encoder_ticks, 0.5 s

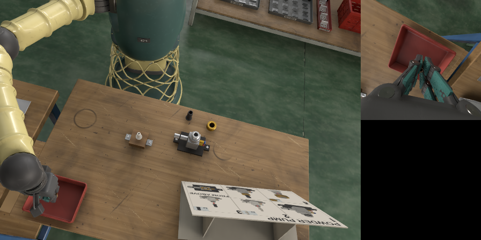R joints 108 29 82 60 103 99 -146, 948 -232 87, 0 0 -100, -5 -100 0, 6. Torso joints 411. Base. Camera 1119 47 964, -45 12 -88, -1 99 14
3274,2378,2985,2726,3220,3169,383,6,411,0,0,2048

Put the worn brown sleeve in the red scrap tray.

3257,2388,2979,2747,3215,3146,391,0,411,0,0,2048
